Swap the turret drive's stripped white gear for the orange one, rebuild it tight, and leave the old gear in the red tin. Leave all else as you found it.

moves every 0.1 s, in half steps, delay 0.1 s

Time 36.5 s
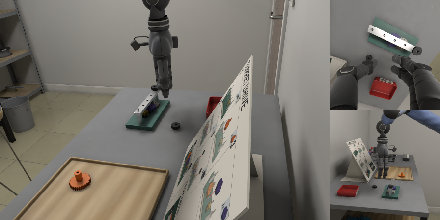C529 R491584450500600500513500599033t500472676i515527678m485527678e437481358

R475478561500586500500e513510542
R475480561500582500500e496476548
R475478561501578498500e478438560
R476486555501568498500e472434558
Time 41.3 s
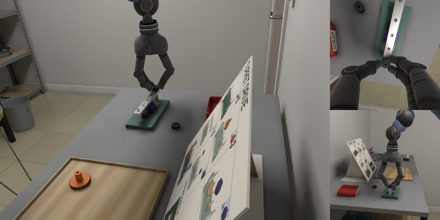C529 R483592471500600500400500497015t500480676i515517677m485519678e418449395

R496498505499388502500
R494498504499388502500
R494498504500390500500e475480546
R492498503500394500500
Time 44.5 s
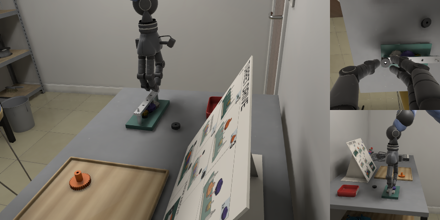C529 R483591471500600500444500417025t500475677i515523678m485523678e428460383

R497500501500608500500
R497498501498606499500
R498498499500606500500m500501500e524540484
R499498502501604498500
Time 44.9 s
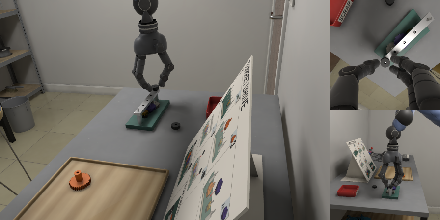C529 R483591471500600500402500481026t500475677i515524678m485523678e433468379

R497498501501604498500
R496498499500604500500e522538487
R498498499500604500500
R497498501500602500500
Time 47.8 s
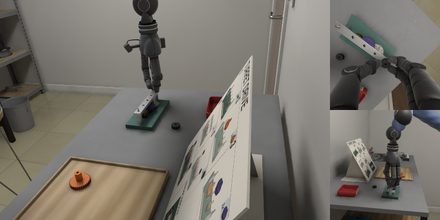C529 R483592470500600500454500589015t500480677i515516677m485518678e435473376

R499498504500396500500e483470521
R499498504500396500500
R499498504500394500500
R499498504499394502500e483470526
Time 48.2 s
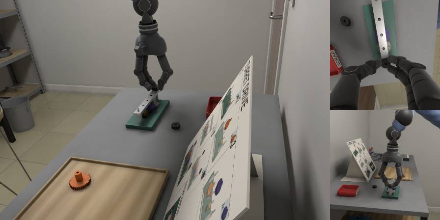C529 R483592470500600500405500533015t500479677i515516677m485518678e431466380

R498498506499396502500
R496498505500396500500
R496498505500392500500e475468529
R495498502500390500500
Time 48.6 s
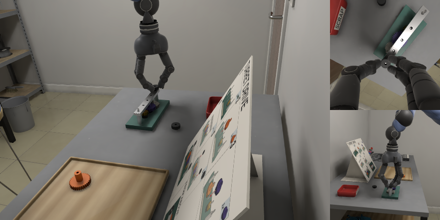C529 R483592471500600500409500459015t500479677i515516677m485518678e426458386

R494498504500390500500
R495498502500390500500e475468535
R495498502500390500500
R495498502500390500500
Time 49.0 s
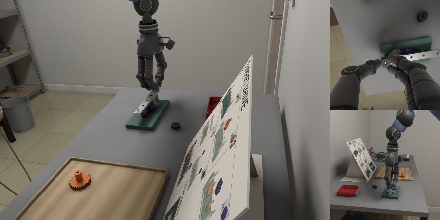C529 R483592471500600500466500406015t500479676i515516677m485518678e420450393

R493498501499390502500e472474543
R493498501499390502500
R496498500500414500500t500508497i500495498m500494498
R496498500500456500500t500499500i500499500m500499500e500500506
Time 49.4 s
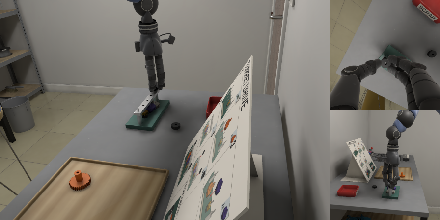C529 R482592471500600500542500409015t500480676i515517678m485518678e413445401

R496498500500512500500t500498500i500501500m500501500
R497498501500566500500t500497500i500502500m500503500
R499498502501600498500t500497500i500504500m500504500
R499496502501612498500t500497500
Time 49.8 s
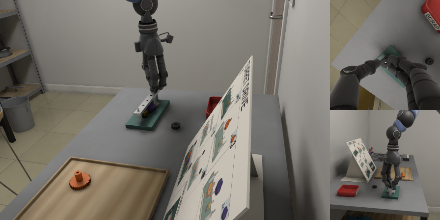C529 R482591471500600500525500403021t500476677i515519678m485520678e418448395

R499496502500612500500t500499500
R499496502500610500500i500502500m500502500e534538470
R499498502498610499500i500502500
R499498502498610499500i500502500
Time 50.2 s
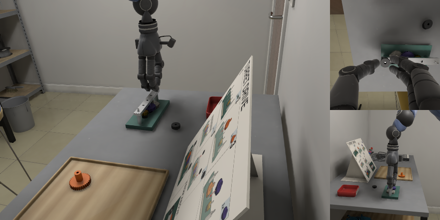C529 R483591471500600500447500415025t500475677i515522678m485523679e424455387

R499498502500610500500e530542473
R500498500501608498500
R497498501501606498500
R497498501500604500500e527540481
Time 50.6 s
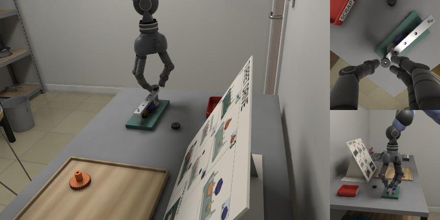C529 R483591471500600500402500478026t500475677i515524678m485524679e430463381

R497498501500604500500
R497498501500604500500
R497500501500604500500e521540485
R498498499500606500500
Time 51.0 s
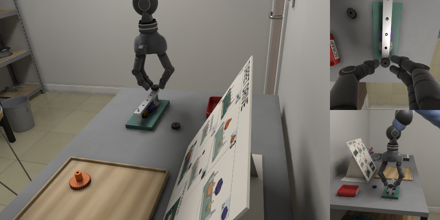C529 R483591471500600500414500551026t500475677i515524678m485524679e434471377

R497496503498606499500
R495498502500604500500e519536490
R495500502500602500500
R496500500501600498500
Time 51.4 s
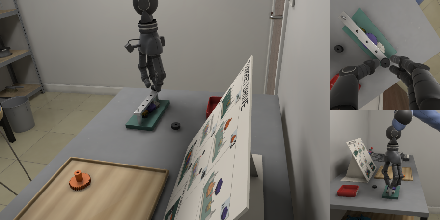C529 R482591470500600500472500596026t500475677i515524678m485524679e438478374

R497500501500600500500e516536492
R497500503500600500500
R496500505500600500500
R497498503499600497500e515534495
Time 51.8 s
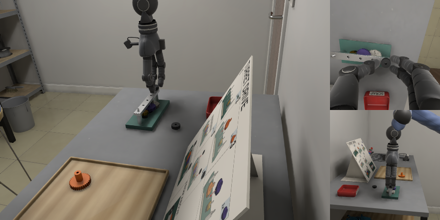C529 R482592470500600500543500590026t500475677i515524678m485524679e441485372

R497498503500582500500t500505500i500495500m500494499e509520499
R497498503500544500500e500500504
Rt500505500i500495500m500494500
Rt500501500i500495500m500499500
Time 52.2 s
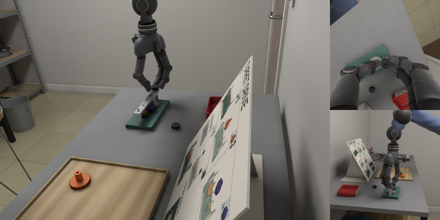C529 R482592470500600500579500561019t500478677i515520678m485520678e441486372

Ri500495500
Rt500503499i500498500m500496499
Rt500509497i500496498m500492498
R497498501500482500500t500512496i500493497m500490497e489472511
R497498501500444500500e478448517
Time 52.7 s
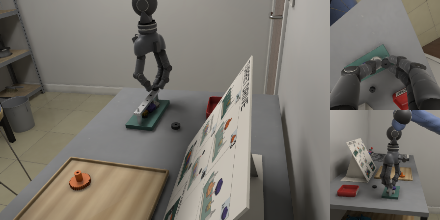C529 R482592471500600500578500562016t500480677i515518678m485519678e440484372

R498496499500412500500t500512496i500493497m500490497
R500498500500398500500t500513495i500492497m500489496e483466515
R502498501500396500500t500515494i500491496m500487495
R501498503500400500500i500491497
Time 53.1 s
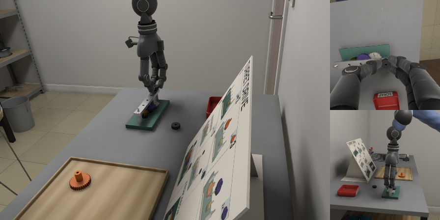C529 R482592470500600500528500596015t500480677i515516677m485519678e436474375

R501498503500406500500
R501498503498408499500
R500498504498404499500
R500498504499398502500
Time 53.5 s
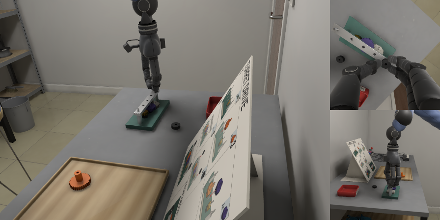C529 R483592470500600500460500592014t500480677i515516677m485518678e433469378

R499498504499396502500e485472522
R499498504500394500500
R498498506500394500500e479466526
R498498506500394500500
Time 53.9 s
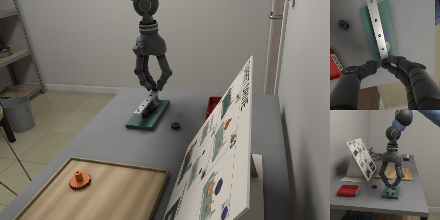C529 R483592470500600500408500539014t500480677i515516677m485518678e429462382

R498498506500394500500
R496498505500392500500e476468533
R496498505500390500500
R494498504500390500500
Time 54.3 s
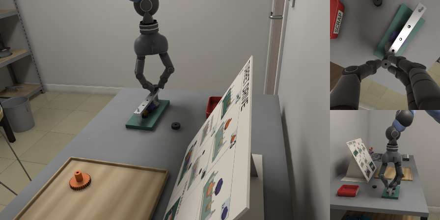C529 R483592471500600500407500464014t500480677i515516677m485518678e423455389

R494498504500390500500e476470538
R494498504500390500500
R492498503500390500500
R493498501499390502500e471476544
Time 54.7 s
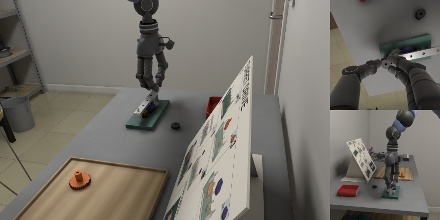C529 R483592471500600500460500408014t500480677i515516678m485518678e417448396

R493498501499388502500
R493498501500386500500
R494498500500402500500t500509497i500495498m500493498
R494498500500446500500t500502500i500499500m500499500
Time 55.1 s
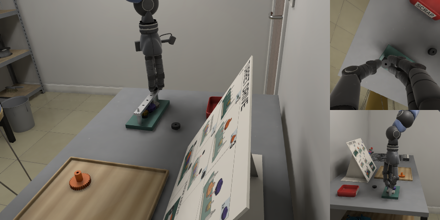C529 R483592472500600500539500408014t500480677i515516678m485518678e410442405

R496498500500502500500t500499500i500501500m500501500e513510490
R496498500500560500500t500497500i500502500m500502500
R498498499500598500500t500496499i500503499m500503499
R498498499500612500500t500496500i500505500m500504500
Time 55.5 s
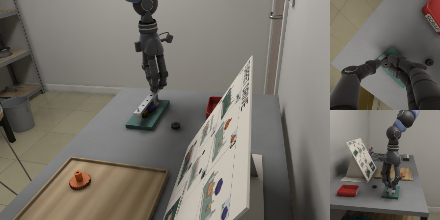C529 R482591471500600500527500404020t500477677i515519678m485520678e414445400

R499496502500614500500t500497500i500505500m500503500
R499496504500612500500m500502500e533536466
R499498502498610499500
R499498502498610499500
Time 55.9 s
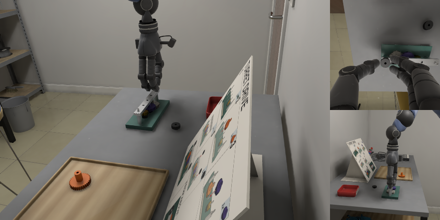C529 R483591471500600500449500414027t500474677i515524678m485524678e420451391

R499498502501610498500
R500498500501610498500t500501500e532540470
R498498499500610500500
R497498501500608500500
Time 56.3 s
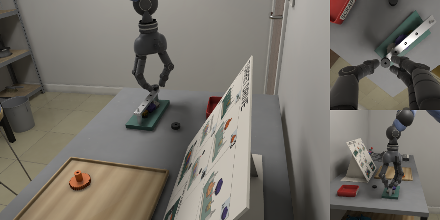C529 R483591471500600500403500477027t500474677i515524678m485524678e427459384

R497498501500606500500e528540479
R497498501498604499500
R496498500498604499500
R496498500500604500500e525540482
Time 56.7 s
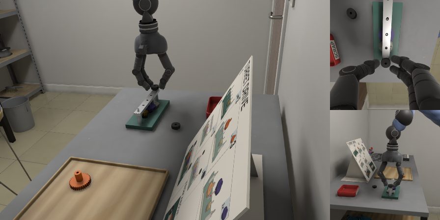C529 R483591471500600500414500551027t500475677i515524678m485524678e432467379

R497498501500606500500
R497498501500604500500e520538487
R497500503501604498500
R495498502501604498500e518536488
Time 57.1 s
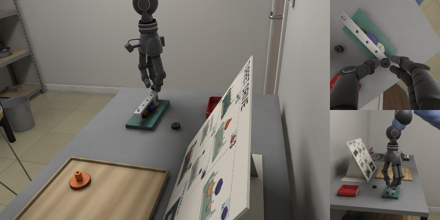C529 R483591470500600500473500596027t500475677i515524678m485524678e436474375

R495500502500604500500
R497500503500602500500
R497500503500600500500e517536494
R497500503501600498500
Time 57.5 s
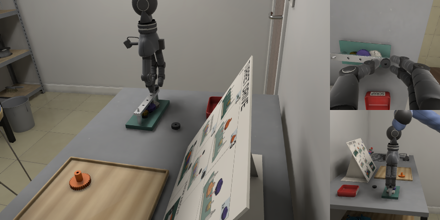C529 R482592470500600500545500589027t500475677i515524678m485524678e439481373

R497500503500578500500t500506500i500495500m500495500e510520497
R497498503500538500500e500500504
Rt500506500i500495500m500495500
Rt500500499i500495500m500495500
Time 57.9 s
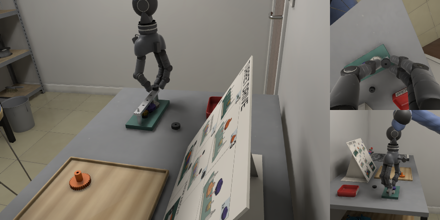C529 R482592470500600500579500561019t500479677i515520678m485521678e440482373

R497498501t500500499i500495500m500499500
Rt500505499i500499500m500497499
R497498501t500511497i500496498m500494498
R497498501500478500500t500516494i500492496m500489496
R499498502500438500500t500512496i500493497m500491497e493482512
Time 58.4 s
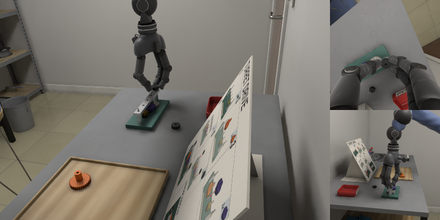C529 R482592470500600500578500562017t500480677i515518678m485520679e440482372

R499498502498408499500
R499496502498398499500t500512495i500492497m500491496e486468518
R501498503499396502500t500514494i500491497m500489496
R501498503499396502500t500516494i500490497e485470516
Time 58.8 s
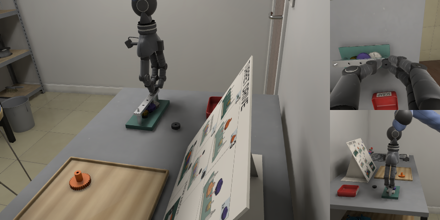C529 R482592470500600500525500597016t500480677i515518677m485519678e437475375

R499496502500396500500
R499496504500396500500e484468519
R499496504499396502500m500489496
R499498504500396500500e481468525
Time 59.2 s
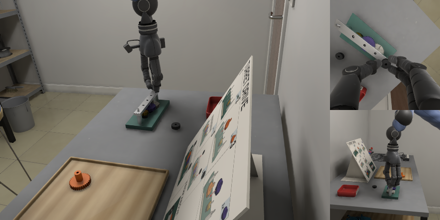C529 R483592470500600500452500588015t500480677i515517678m485519678e433468379

R499496504500396500500
R498496506500394500500
R498498506500392500500e480468529
R496498505500392500500
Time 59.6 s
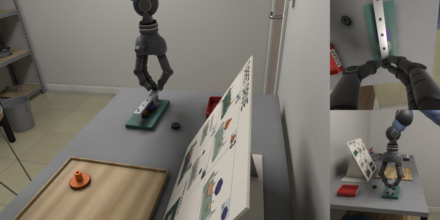C529 R483592470500600500405500531015t500480677i515517678m485518678e428460384

R496496505500392500500
R496498505499390502500e475470535
R494498504499390502500
R494496504500390500500
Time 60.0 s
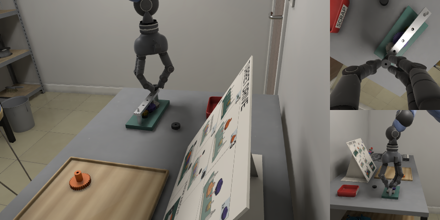C529 R483592471500600500411500454015t500480677i515517678m485518678e422453391

R495498502500390500500e474470539
R495496502500388500500
R493496501499386502500
R493498501499386502500e471474546
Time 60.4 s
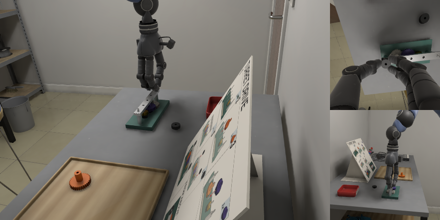C529 R483592471500600500471500404015t500480677i515517678m485519678e415446399

R494498500500386500500
R494496500500386500500
R494496498500392500500e483490532
R494498498500398500500e495500513
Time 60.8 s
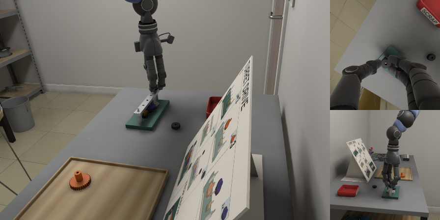C529 R482592472500600500551500414015t500481677i515517678m485519678e409441407

R496498499500402500500e504506501
R496498499499402502500e506506500
R498494499499426502500e508506497
R498492499498464499500e511508489
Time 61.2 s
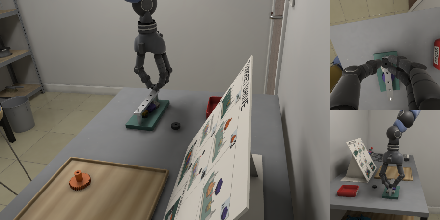C529 R482591471500600500594500467015t500481677i515518678m485519678e408441407

R498492499
R498494499500500500500t500513495i500492497m500491497
Rt500511496i500493497m500492498
Rt500513495i500491497m500491497
